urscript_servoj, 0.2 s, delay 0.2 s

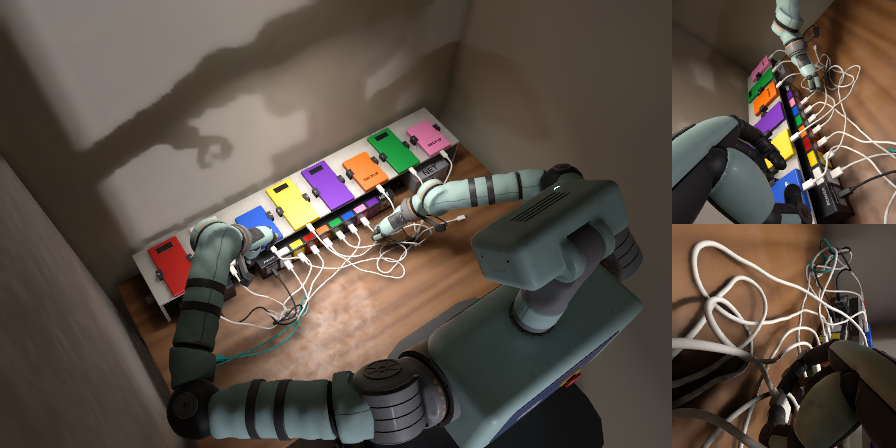R joints 44 48 -67 94 71 -32 -39, 478 -117 829, 47 0 -88, 0 100 0, 5, tips 15 27 90, 18 50 92, 5 38 52. L joints 48 67 -38 103 120 -77 -17, 473 228 1043, 9 2 -100, -26 97 0, 9, tips 15 -24 90, 14 -55 92, 5 -36 62. Torso joints 317. Base. Camera -86 446 2074, 44 -32 -84, -56 -83 2
servoj([0.7633, 0.8326, -1.1627, 1.6383, 1.2456, -0.5655, -0.6879]) # right
rq_move(239) # right
set_thumb([0.015, 0.027, 0.090]) # right
set_index([0.018, 0.050, 0.092]) # right
set_middle([0.005, 0.038, 0.052]) # right
servoj([0.8426, 1.1692, -0.6581, 1.7973, 2.0861, -1.3488, -0.3051]) # left
rq_move(225) # left
set_thumb([0.015, -0.024, 0.090]) # left
set_index([0.014, -0.055, 0.092]) # left
set_middle([0.005, -0.036, 0.062]) # left
set_torso([0.317])
set_base([0.000, 0.000, 0.0000])

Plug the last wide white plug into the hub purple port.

servoj([0.7624, 0.8330, -1.1628, 1.6387, 1.2434, -0.5643, -0.6898]) # right
rq_move(255) # right
set_thumb([0.016, 0.033, 0.088]) # right
set_index([0.016, 0.043, 0.089]) # right
servoj([0.8429, 1.1684, -0.6583, 1.7958, 2.0866, -1.3493, -0.3060]) # left
rq_move(226) # left
set_thumb([0.015, -0.023, 0.091]) # left
set_middle([0.005, -0.036, 0.063]) # left
set_base([0.000, 0.000, 0.0001])
